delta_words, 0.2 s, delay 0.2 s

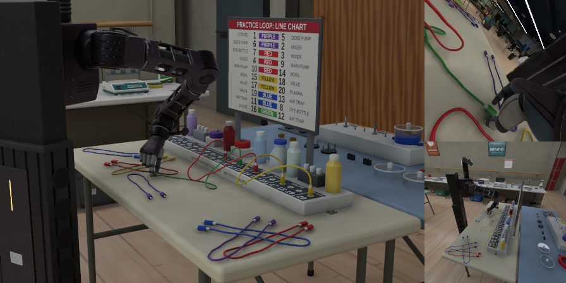R -189 511 1785, -7 99 -8, -31 -10 -95, 14, tips 13 21 104, 13 58 105, 5 37 62, -8 34 55, -18 33 50. Base. Camera 526, 0 22 97, 100 0 0

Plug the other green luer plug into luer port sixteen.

R down 2 tipaway 0 close 5t500503501i500495500m500500500r500501500l500500500 B500500500
